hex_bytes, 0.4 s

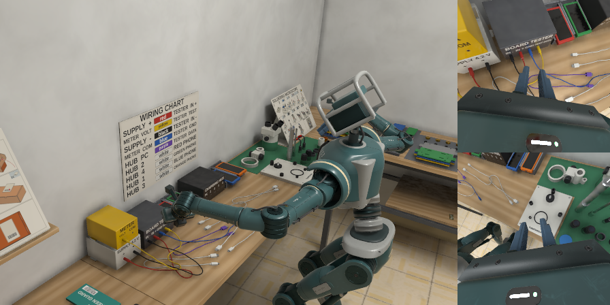R 491 828 2045, -67 74 -5, -7 1 100, 26. L -167 939 1382, -28 76 59, 90 0 43, 20. Base. Camera 1087, 2 43 90, 100 -4 0

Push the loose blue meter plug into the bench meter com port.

800800800800800800C388A8D289804CF803B94D26800800800
